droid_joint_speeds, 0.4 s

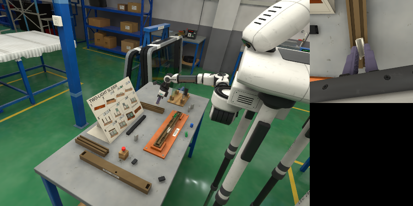R joints 86 92 -102 92 -85 62 -9, 712 -336 80, 26 9 -96, 23 -97 -2, 13. Torso joints 686. Base. Camera 257 760 804, 34 -78 -53, -89 -45 9

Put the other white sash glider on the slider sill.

[0.22, -0.02, 0.05, 0.66, 0.03, 0.09, -0.44, 1.00, 0.004, 0.000, 0.000, 0.000]
